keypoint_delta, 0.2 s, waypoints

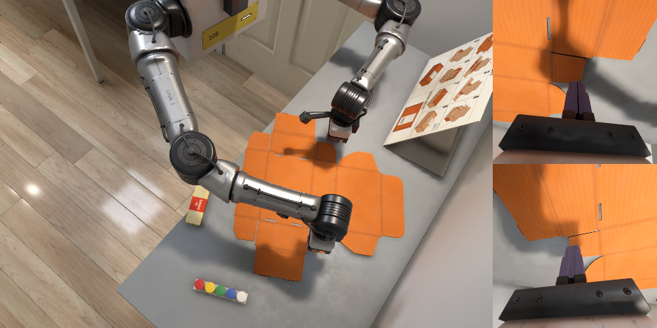R 230 970 304, 0 100 1, 18 -1 98, 0. L 308 969 609, 1 100 -1, 18 0 98, 0. Base. Camera 1893, 5 88 47, 100 -6 0

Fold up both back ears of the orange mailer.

R511502471503500498501500498 L493500534498500505498500495 B500500500
